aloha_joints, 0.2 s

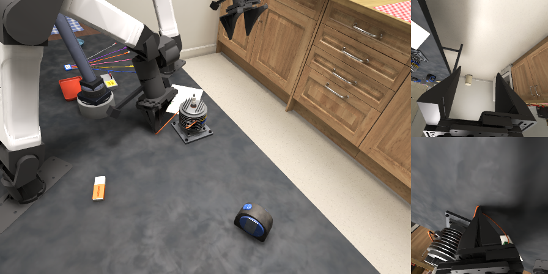R joints 73 20 108 46 106 -11, 204 -6 12, 29 2 -96, -95 11 -29, 0. L joints -41 -12 110 71 61 -71, 278 426 146, 44 -27 -86, 54 84 1, 75. Camera 518 -475 533, -24 68 -69, 91 41 8
[-0.714, -0.205, 1.922, 1.244, 1.057, -1.234, 1.00, 1.281, 0.344, 1.885, 0.803, 1.845, -0.194, 0.00]

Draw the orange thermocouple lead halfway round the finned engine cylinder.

[-0.714, -0.205, 1.922, 1.244, 1.057, -1.234, 1.00, 1.290, 0.341, 1.898, 0.790, 1.876, -0.219, 0.00]
